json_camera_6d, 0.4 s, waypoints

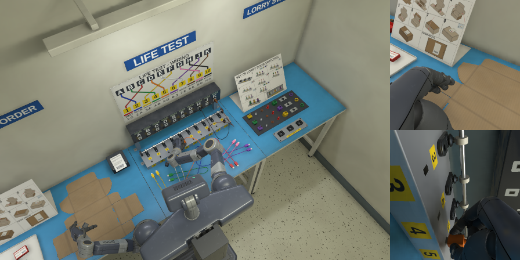R -76 95 2088, 61 -8 78, -52 -79 33, 0, tips 8 40 121, 16 64 126, 6 45 63, -10 43 56, -22 42 51. L -619 535 1685, 13 -12 98, 99 10 -12, 96, tips 15 12 123, 21 -106 124, 4 -106 125, -13 -107 122, -28 -104 102. Base. Camera 1855, -5 -54 -84
{"right": {"position": [-0.076, 0.095, 2.088], "rotation": [-0.592, 0.611, 0.526, -0.521, -0.788, 0.328], "gripper": 0.000, "thumb": [0.008, 0.040, 0.121], "index": [0.016, 0.064, 0.126], "middle": [0.006, 0.045, 0.063], "ring": [-0.010, 0.043, 0.056], "little": [-0.022, 0.042, 0.051]}, "left": {"position": [-0.619, 0.535, 1.685], "rotation": [0.080, -0.988, -0.131, 0.988, 0.096, -0.120], "gripper": 0.096, "thumb": [0.015, 0.012, 0.123], "index": [0.021, -0.106, 0.124], "middle": [0.004, -0.106, 0.125], "ring": [-0.013, -0.107, 0.122], "little": [-0.028, -0.104, 0.102]}, "base": [0.000, 0.000, 0.000]}

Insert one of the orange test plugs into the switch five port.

{"right": {"position": [-0.077, 0.094, 2.088], "rotation": [-0.576, 0.646, 0.501, -0.523, -0.762, 0.381], "gripper": 0.000, "thumb": [0.016, 0.053, 0.117], "index": [0.019, 0.042, 0.118], "middle": [0.006, 0.045, 0.063], "ring": [-0.010, 0.043, 0.056], "little": [-0.021, 0.041, 0.052]}, "left": {"position": [-0.618, 0.534, 1.684], "rotation": [0.081, -0.988, -0.130, 0.988, 0.096, -0.119], "gripper": 0.096, "thumb": [0.015, 0.012, 0.123], "index": [0.021, -0.106, 0.124], "middle": [0.004, -0.106, 0.125], "ring": [-0.013, -0.107, 0.122], "little": [-0.028, -0.104, 0.102]}, "base": [0.000, 0.000, 0.000]}
